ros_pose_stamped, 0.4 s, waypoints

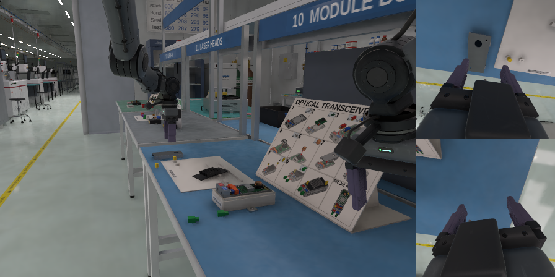R 258 -260 146, 26 -3 -97, 4 -100 4, 94. L 392 642 87, -1 -1 -100, -31 -95 1, 74. Base. Camera -209 -427 341, 58 78 -21, 80 -60 0
right_pose: {position: {x: 0.2576, y: -0.2598, z: 0.1464}, orientation: {x: 0.991, y: 0.020, z: 0.131, w: 0.019}}
right_gripper: {position: 0.0940}
left_pose: {position: {x: 0.3924, y: 0.6416, z: 0.0867}, orientation: {x: 0.987, y: -0.158, z: -0.004, w: 0.006}}
left_gripper: {position: 0.0741}
base: {forward: 0.0000, left: 0.0000, turn_left: 0.000}

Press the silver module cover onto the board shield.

right_pose: {position: {x: 0.2568, y: -0.2601, z: 0.1457}, orientation: {x: 0.991, y: 0.020, z: 0.130, w: 0.020}}
left_pose: {position: {x: 0.3919, y: 0.6644, z: 0.0447}, orientation: {x: 0.988, y: -0.156, z: -0.001, w: 0.003}}
base: {forward: -0.0002, left: -0.0004, turn_left: 0.000}
